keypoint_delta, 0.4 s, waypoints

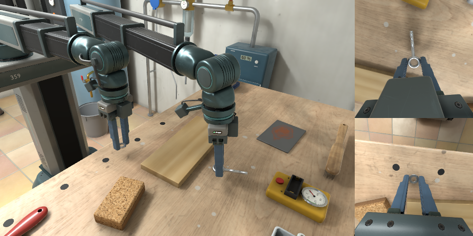R -148 391 503, 0 100 0, 59 0 80, 22. L 111 389 414, 13 99 -2, -21 0 -98, 30. Camera 1310, 1 52 85, 100 -2 0

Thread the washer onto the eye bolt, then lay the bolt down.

R500451500514500519487500483 L499451500508501530495501470
